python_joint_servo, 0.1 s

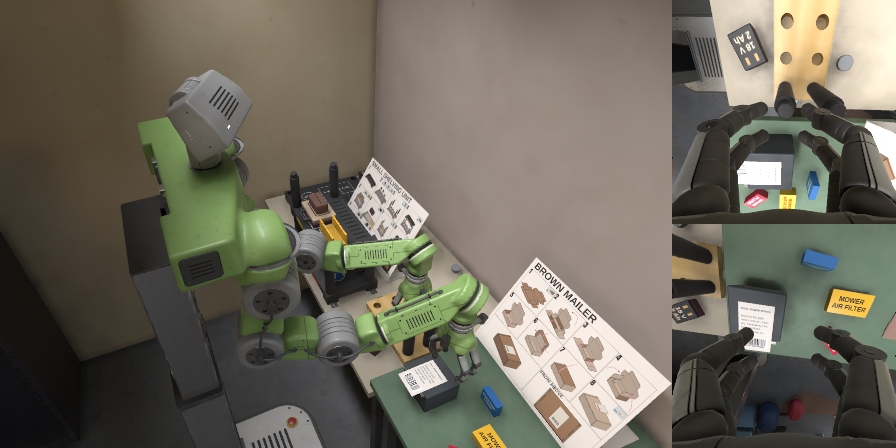R joints 15 -14 78 48 61 -148 126, 489 -308 1004, -1 1 -100, 16 -99 -1, 67, tips 19 -41 146, 18 41 146, -18 41 146, -18 -41 146. L joints -32 17 42 45 133 130 -16, 517 -78 941, -1 1 -100, 100 -1 -1, 36, tips 18 26 147, 18 -26 147, -18 -26 147, -18 26 146. Torso joints 792. Base. Camera -44 -844 2022, 30 72 -62, 91 -41 -3
right.servo_j([0.264, -0.244, 1.361, 0.846, 1.057, -2.586, 2.206])
right.gripper.move(0.067)
right.move_thumb(0.019, -0.041, 0.146)
right.move_index(0.018, 0.041, 0.146)
right.move_middle(-0.018, 0.041, 0.146)
right.move_ring(-0.018, -0.041, 0.146)
left.servo_j([-0.564, 0.293, 0.728, 0.779, 2.315, 2.274, -0.274])
left.gripper.move(0.036)
left.move_thumb(0.018, 0.026, 0.147)
left.move_index(0.018, -0.026, 0.147)
left.move_middle(-0.018, -0.026, 0.147)
left.move_ring(-0.018, 0.026, 0.146)
torso.move(0.792)
base.move(0.000, 0.000, 0.000)

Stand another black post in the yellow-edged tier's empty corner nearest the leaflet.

right.servo_j([0.263, -0.244, 1.362, 0.845, 1.058, -2.586, 2.206])
right.move_index(0.018, 0.042, 0.146)
right.move_ring(-0.018, -0.042, 0.146)
left.servo_j([-0.565, 0.295, 0.705, 0.788, 2.337, 2.243, -0.253])
left.move_ring(-0.018, 0.026, 0.147)
